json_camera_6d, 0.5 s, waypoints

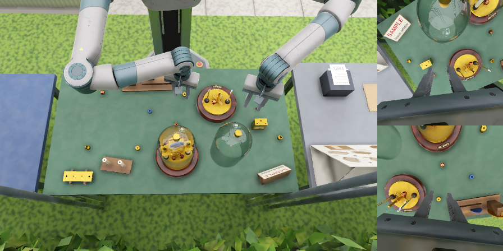R -30 -135 1160, -3 34 94, -96 -26 7, 40. L 253 -80 1066, -3 36 93, -95 -30 8, 40. Base. Camera 1189, 3 -34 -94
{"right": {"position": [-0.030, -0.135, 1.160], "rotation": [-0.270, 0.902, -0.337, -0.962, -0.264, 0.065], "gripper": 0.040}, "left": {"position": [0.253, -0.080, 1.066], "rotation": [-0.307, 0.883, -0.354, -0.951, -0.298, 0.082], "gripper": 0.040}, "base": [0.000, 0.000, 0.000]}

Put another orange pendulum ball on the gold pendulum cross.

{"right": {"position": [-0.187, -0.148, 1.203], "rotation": [0.085, 0.937, -0.340, -0.996, 0.068, -0.060], "gripper": 0.040}, "left": {"position": [0.108, -0.089, 1.115], "rotation": [-0.314, 0.866, -0.389, -0.948, -0.306, 0.084], "gripper": 0.040}, "base": [0.000, 0.000, 0.000]}
